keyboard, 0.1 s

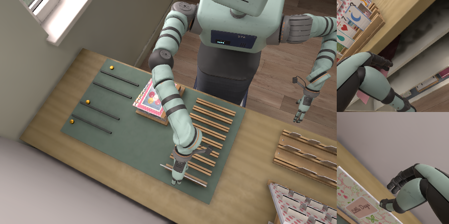R -43 869 101, 0 100 -2, -43 -2 -90, 23, tips 13 22 105, 17 57 105, 3 57 105. L 522 1110 426, 0 100 1, 27 -1 96, 81, tips 13 10 103, 18 -89 104, 3 -90 105. Base. Camera 1832, -10 92 37, 99 10 0

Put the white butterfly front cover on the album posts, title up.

R> d1 x1 L> d1
